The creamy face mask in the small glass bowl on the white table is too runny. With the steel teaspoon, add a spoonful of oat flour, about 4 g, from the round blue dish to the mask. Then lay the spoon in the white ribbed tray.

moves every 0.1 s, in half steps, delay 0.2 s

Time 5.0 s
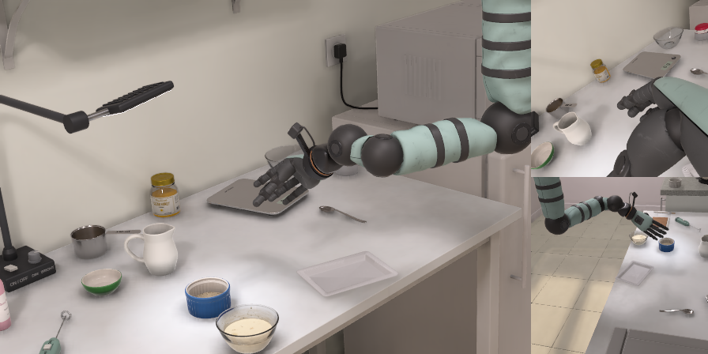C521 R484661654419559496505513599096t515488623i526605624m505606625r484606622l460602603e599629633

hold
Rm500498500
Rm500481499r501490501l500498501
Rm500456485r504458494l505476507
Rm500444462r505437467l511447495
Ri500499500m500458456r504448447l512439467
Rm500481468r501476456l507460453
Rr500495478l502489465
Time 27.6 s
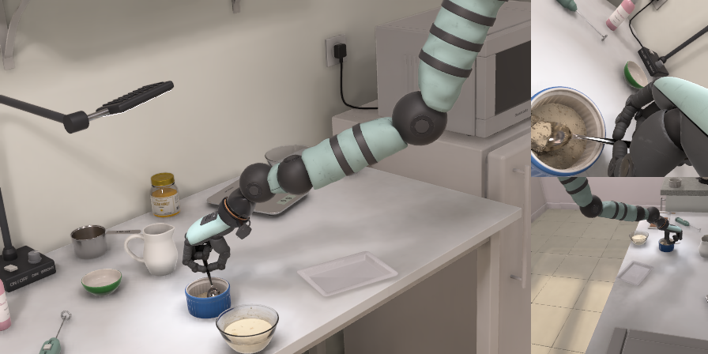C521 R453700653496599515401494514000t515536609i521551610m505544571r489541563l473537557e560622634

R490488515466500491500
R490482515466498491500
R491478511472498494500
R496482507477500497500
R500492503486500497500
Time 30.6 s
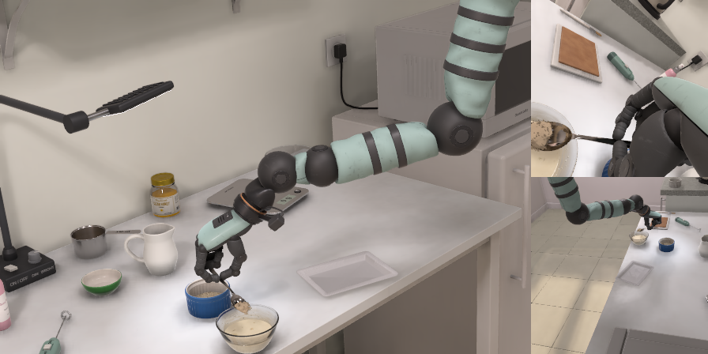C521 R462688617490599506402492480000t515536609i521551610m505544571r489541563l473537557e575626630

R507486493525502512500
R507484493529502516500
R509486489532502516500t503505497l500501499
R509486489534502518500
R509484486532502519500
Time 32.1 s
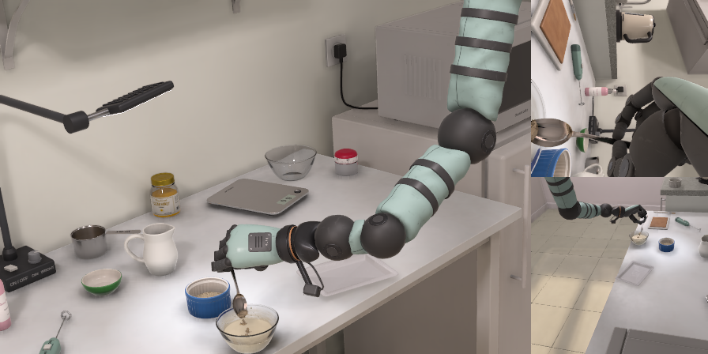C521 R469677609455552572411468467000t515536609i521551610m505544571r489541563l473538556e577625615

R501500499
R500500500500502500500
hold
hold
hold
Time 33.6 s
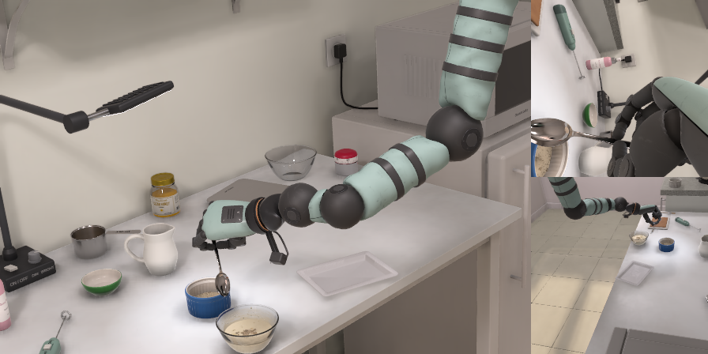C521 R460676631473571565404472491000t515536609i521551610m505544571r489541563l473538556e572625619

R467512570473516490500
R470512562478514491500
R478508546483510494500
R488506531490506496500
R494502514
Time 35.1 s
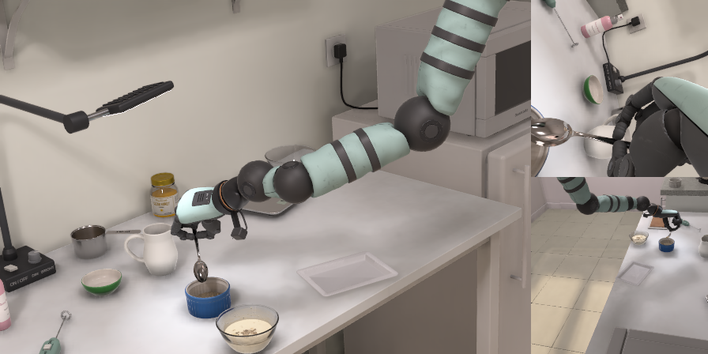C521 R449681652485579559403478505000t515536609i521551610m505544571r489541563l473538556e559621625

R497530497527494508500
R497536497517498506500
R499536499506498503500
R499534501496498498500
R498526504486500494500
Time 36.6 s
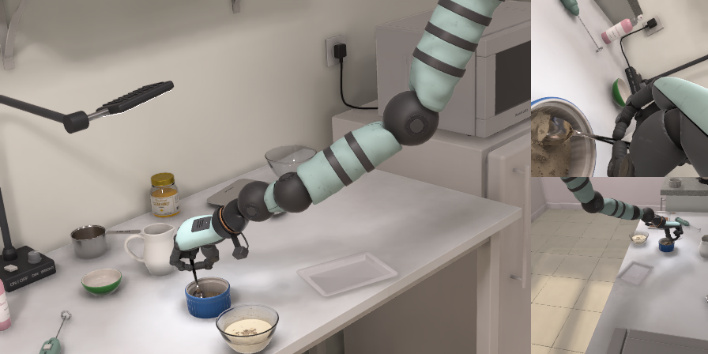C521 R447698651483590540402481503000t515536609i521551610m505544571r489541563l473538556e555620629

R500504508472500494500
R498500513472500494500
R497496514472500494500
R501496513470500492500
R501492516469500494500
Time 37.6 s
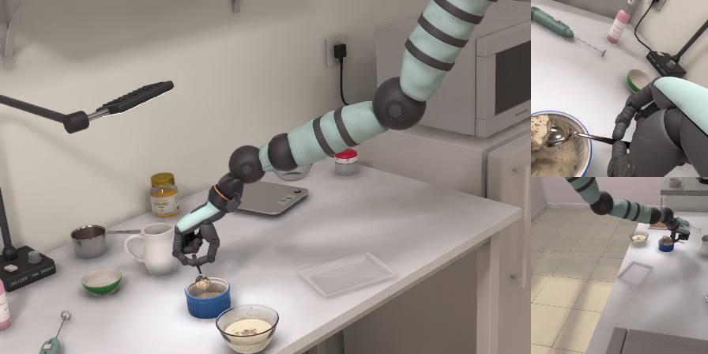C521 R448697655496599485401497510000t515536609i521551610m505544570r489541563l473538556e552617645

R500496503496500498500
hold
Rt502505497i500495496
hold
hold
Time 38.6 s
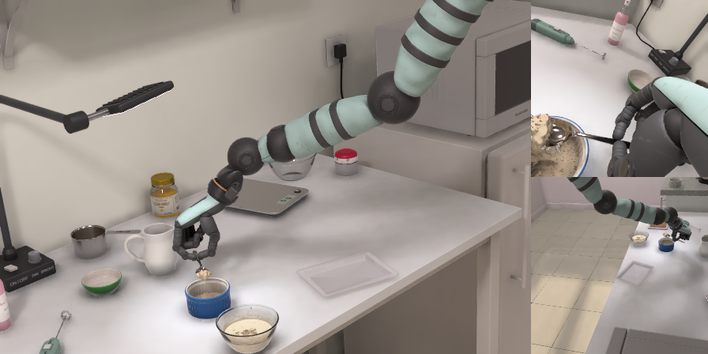C521 R449695655498598478400500510000t515536609i521551610m505544570r489541563l473538556e550615649

R517492451514490495500
R521488441519486493500
R526486426521482491500
R529486420526482489500
R530484416526482489500
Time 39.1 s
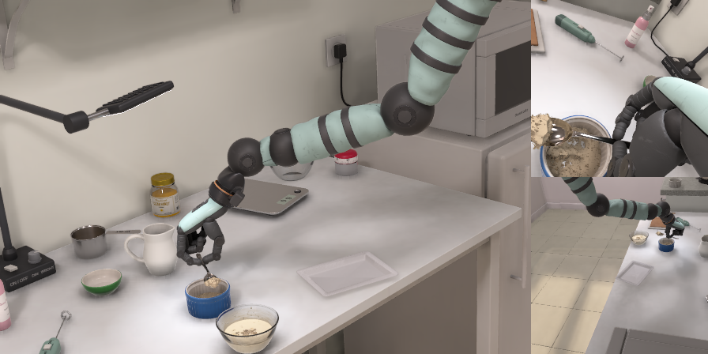C521 R453693644504599490400504501000t515536609i521551610m505544570r489541563l473538556e556619642

R531486417524482491500
R528488426521482491500
R524490435520484492500
R515490455516490493500
R512494469510494496500
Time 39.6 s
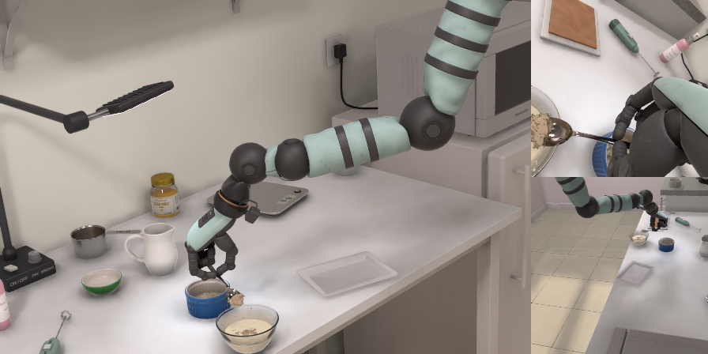C521 R461689624512598514402514486000t515536609i521551610m505544570r489541563l473538556e562623629

R505498487506496497500
R502500496
hold
hold
hold
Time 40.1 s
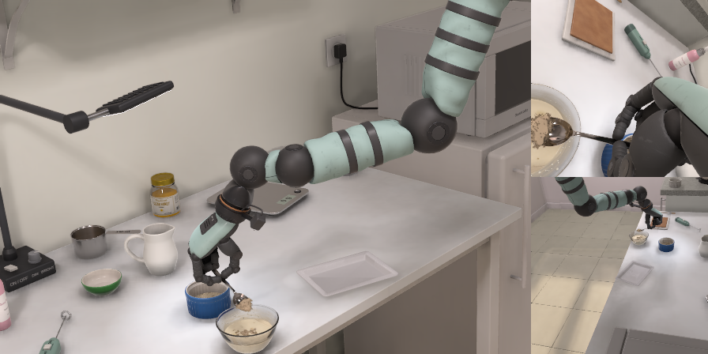C521 R463688618514597522403518483000t515536609i521551610m505544570r489541563l473538556e562622625

hold
R501496499505498509500
R502490496511496517500
R506488492516494523500
R504484493521494527500
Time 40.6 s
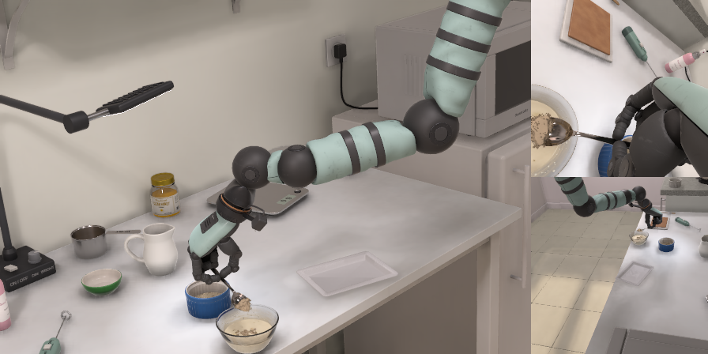C521 R463687618510597524403514482000t515536609i521551610m505544570r489541563l473538556e563623625

R509484489523494527500
R509484489526494527500
R509484486526494527500
R512486486526494525500
R513488485528496523500
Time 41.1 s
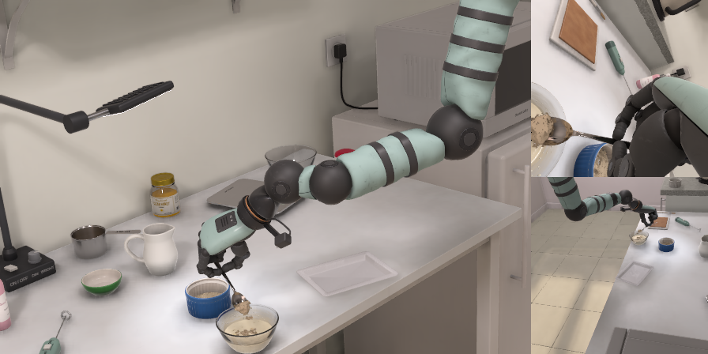C521 R464683616484589544403494477000t515536609i521551610m505544570r489541563l473538556e573626622

R513488482529496525500
R515488481529496525500
R515490481528498523500
R513492479529498522500
R513494479529498519500
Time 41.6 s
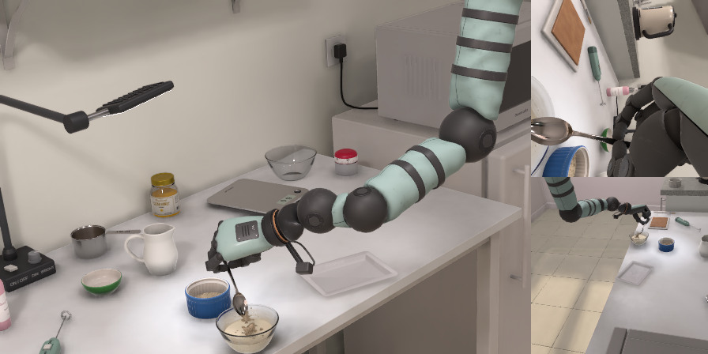C521 R467678612464568564407479470000t515536609i521551610m505544570r489541563l473538556e578626620

R513496482525500518500
R510496485518500513500r500500499
R506498492510500507500m500500499l500500499
R500500500504500502500
Rr500500499
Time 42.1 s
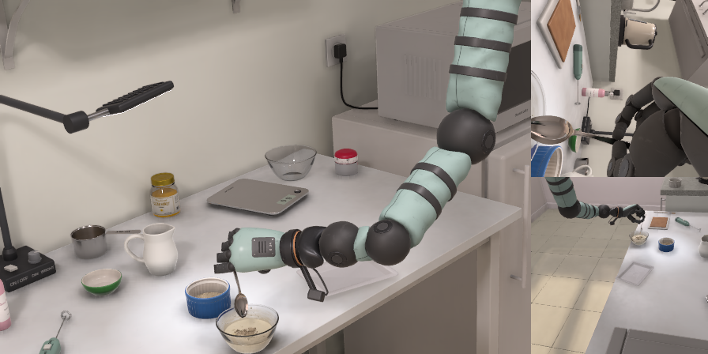C521 R470676608454546576412472463000t515536609i521551610m505544570r489541562l473538556e576625613

hold
R501500499
R508494506494504500500
R518490516489508500500
R529494527482514501500
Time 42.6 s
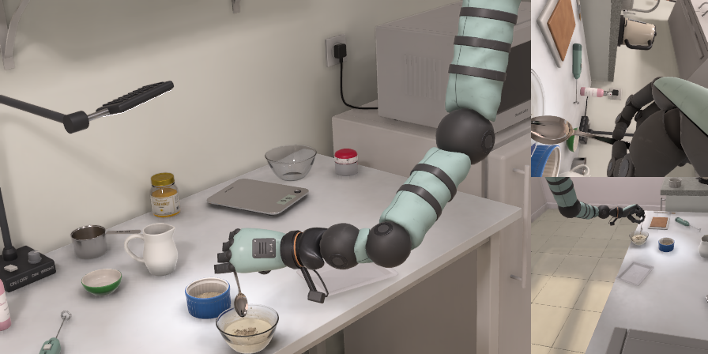C521 R470676608454545576411472463000t515536609i521551610m505544569r489541561l473538555e576625612

R537500536474518502500
R543504539472520502500
R544506541470522501500
R542508538470522501500
R540510539473522501500
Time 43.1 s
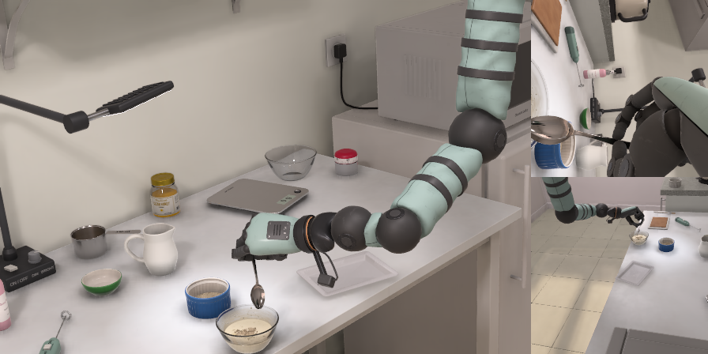C521 R479676616463559572408466481000t515536609i521551610m505544569r489541561l473538555e582627619

R540510539473522501500
R539508538470522501500
R539510538470522501500
R539512540472522499500
R539512538472522499500
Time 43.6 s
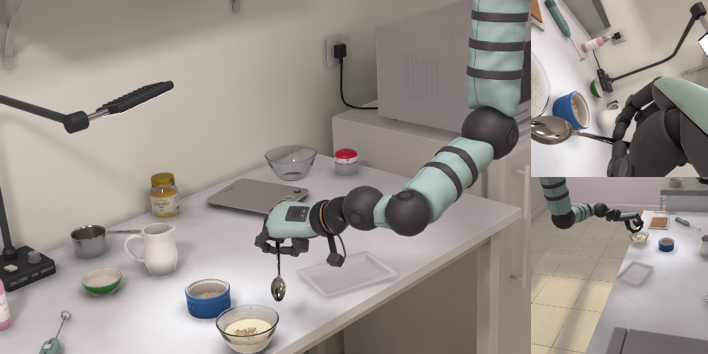C521 R492679627477579557408464513000t515536609i521551610m505544569r489541561l473538555e590628626

R539510538472522502500
R539512538472522502500
R540514539470522501500
R537514539470520501500
R539514540473520501500
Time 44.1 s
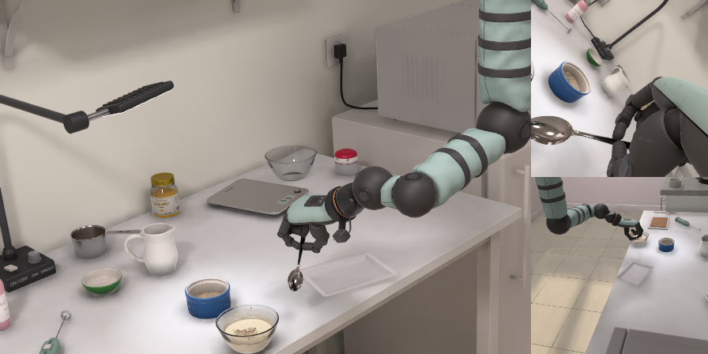C521 R502683636486591539413469539000t515536609i521551610m505544569r489541561l473538555e598629634

R540514539473522501500
R542514538470522501500
R542514540470520501500
R543514542472520502500
R543516542472522502500
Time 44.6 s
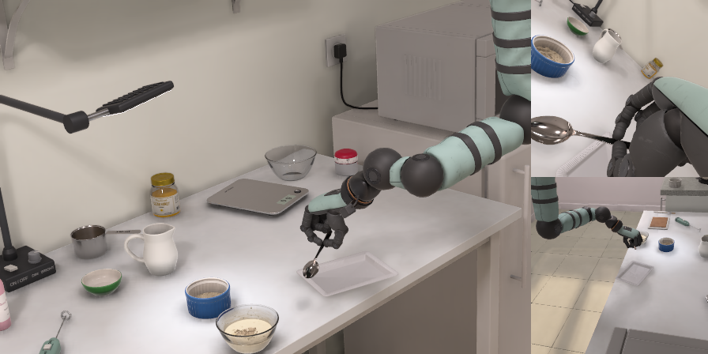C521 R514687646491599512425485564000t515536609i521551610m505544569r489541561l473538555e610627640

R544518541472522502500
R540516536474518502500
R536514532479516501500
R531510529482514501500
R525508523484510501500
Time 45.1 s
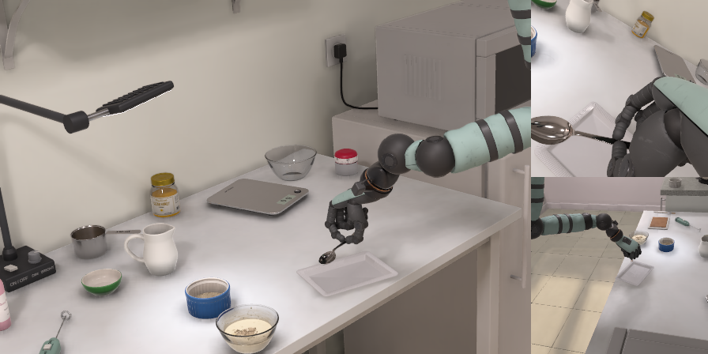C521 R526692656489599489439503579000t515536609i521551610m505544569r489541561l473538555e626623634

R518506516489506500500
R507504507496504501500
hold
R500500500500500500500
hold
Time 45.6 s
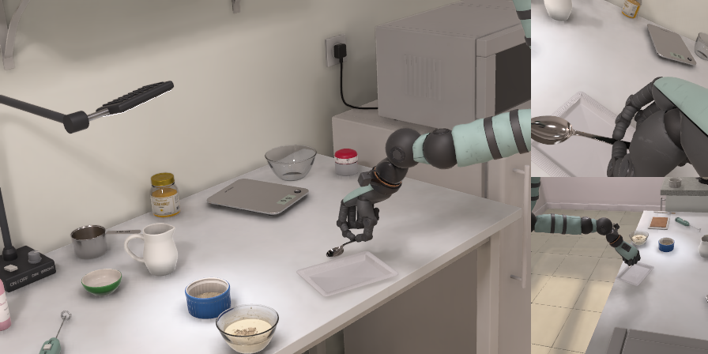C521 R530694660488597479445511583000t515536609i521551610m505544569r489541561l473538555e629622622

hold
R498512507503498503500
R495528515506496506500
R494546520505496509500
R492556524507496510500
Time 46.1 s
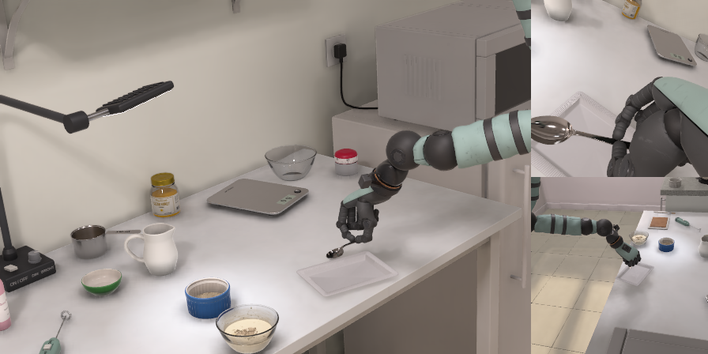C521 R530695661487597481444509582000t515536609i521551610m505544569r489541561l473538555e628622621

R494554520505498509500t501505498i500496498m500500499
R495544513506500506500
R498534507503500503500
R500524503t501505497
R500520503
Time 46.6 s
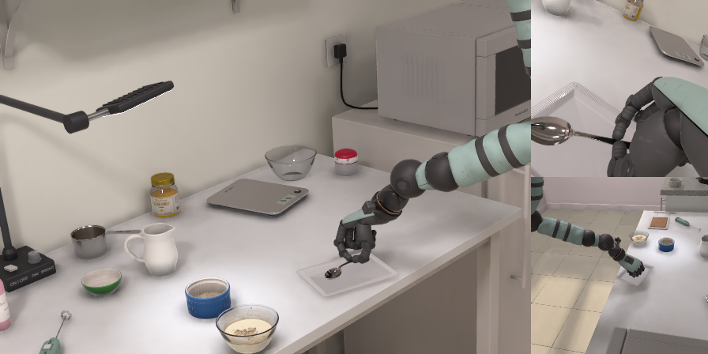C521 R528709666481597485442501581000t515536609i521551610m505544568r489541561l473538555e622624618

R501518501
hold
R500502500
hold
hold
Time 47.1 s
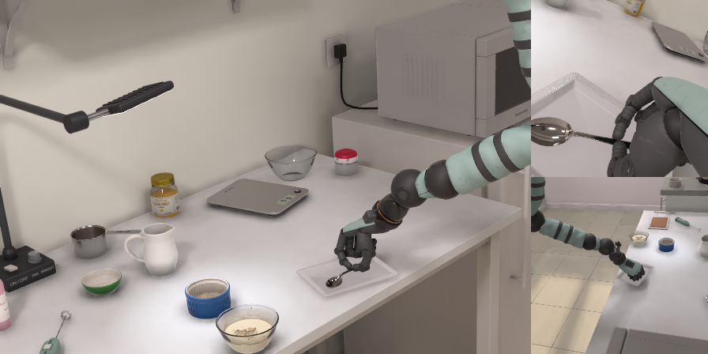C521 R528713667480597485442501581000t515536609i521551610m505544568r489541561l473538555e620624618

Rt501503499i500498499
Rt500501500i500499500
Rt500499500i500501500
hold
Rt500498500i500502500
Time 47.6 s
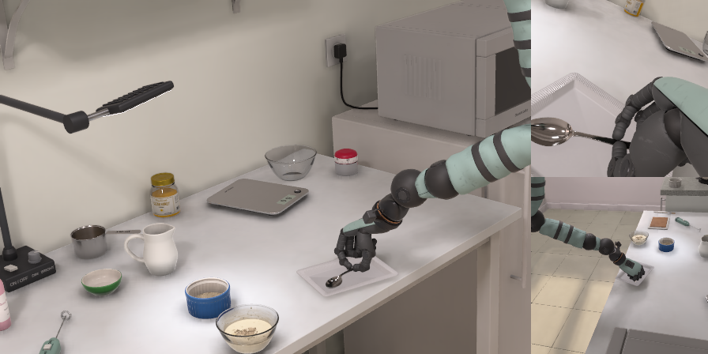C521 R528713667480597485442501581000t515536609i521551610m505544568r489541561l473538555e620624618

Rt500498500i500502500
Rt500495500i500506500m500500501r500500501
Rt500493500i501510500m500500503r500499503l500499502
Rm500500505r500499504l500499503
Rt500497500
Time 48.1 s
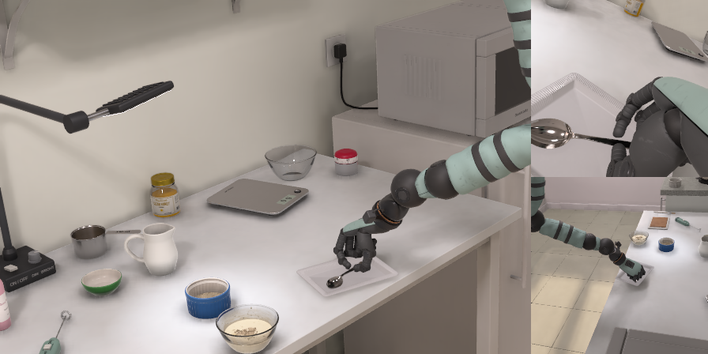C521 R528713667480597485442501581003t515532609i522556610m505544568r489541561l473538555e620624618

Rt500501500m500500503r500500502l500500502
Ri500501499
R500494500m500500501r500500501l500500501
R500480500
R504462499
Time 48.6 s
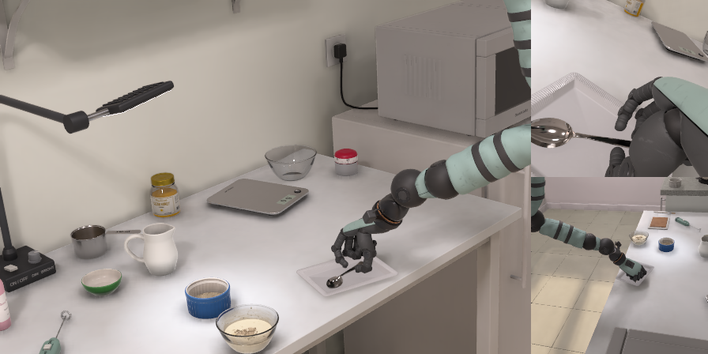C521 R528713667480597485442501581009t515529609i522563610m505543574r489540565l473538559e620624618

R507444496
R514430492
R520418489
R527422485
R527432485
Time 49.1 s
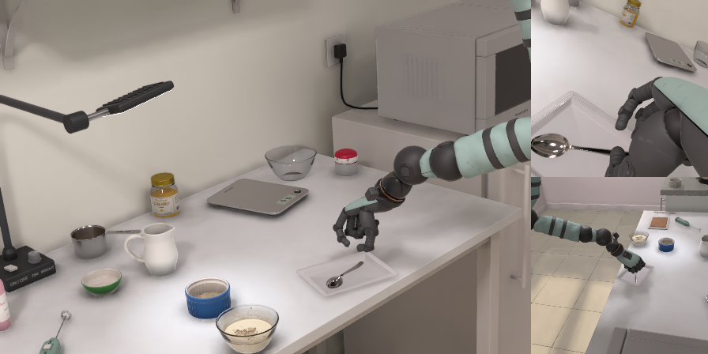C521 R530698666480597485442501581009t515529609i522563609m505543574r489540566l473537559e626622616

R524448488
R519464490
R510480493
R503492497
R500498500
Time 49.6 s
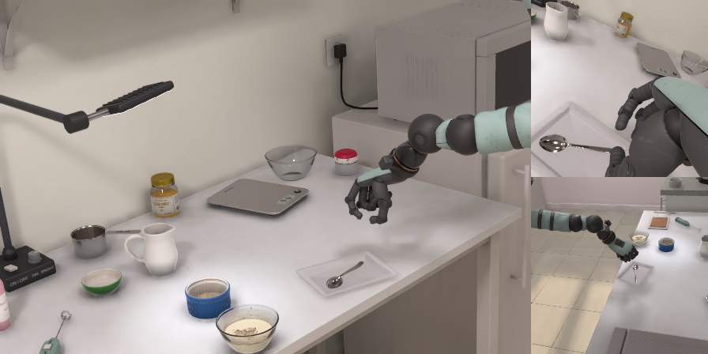C521 R537683662480597485442501581009t515529609i522563609m505543574r489540566l473537559e636617611

hold
hold
hold
hold
hold
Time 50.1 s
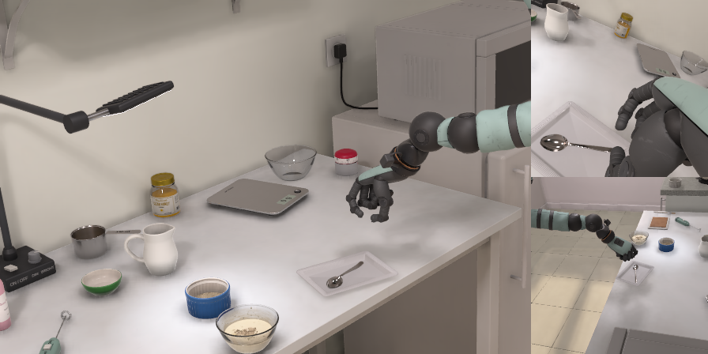C521 R537683662480597485442501581009t515529609i522563609m505543574r489540566l473537559e637617611

hold
hold
hold
hold
hold
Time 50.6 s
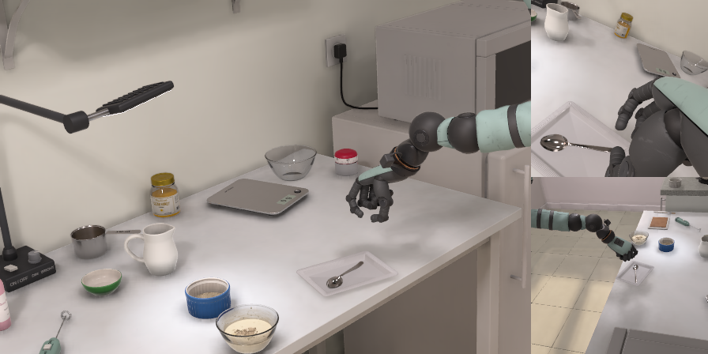C521 R537683662480597485442501581009t515529609i522563609m505543574r489540566l473537559e636617611

hold
hold
hold
hold
hold
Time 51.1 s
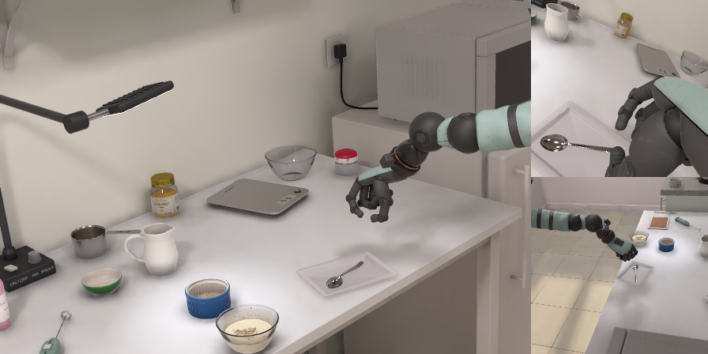C521 R537683662480597485442501581009t515529609i522563609m505543574r489540566l473537559e636617611

done
